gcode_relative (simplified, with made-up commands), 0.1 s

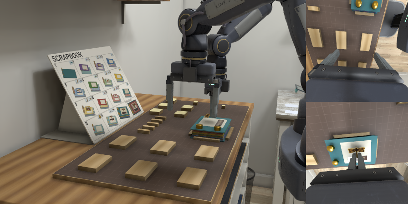R 392 -29 74, 0 0 -100, 1 -100 0, 5. L 411 203 144, 0 0 -100, -100 -1 0, 110. Base. Camera 190 1128 374, 33 -92 -22, -94 -34 1

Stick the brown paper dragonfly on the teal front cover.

T1 G91 G1 X0.0 Y0.0 Z0.0 A0.0 B0.0 C0.0 S0.0
